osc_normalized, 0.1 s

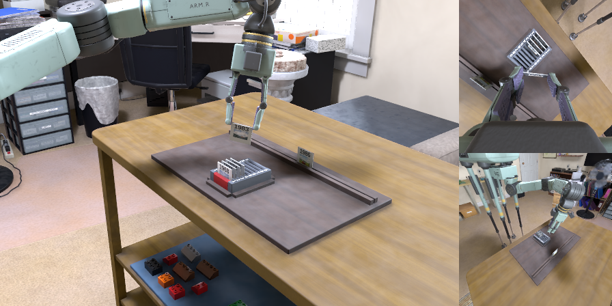R 735 -252 131, -31 -1 -95, -44 89 13, 46. Camera -72 -771 491, 75 51 -42, 57 -82 0

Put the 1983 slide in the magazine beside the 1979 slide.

[-0.050, -0.037, -0.008, -0.084, 0.079, -0.223, 0.27]
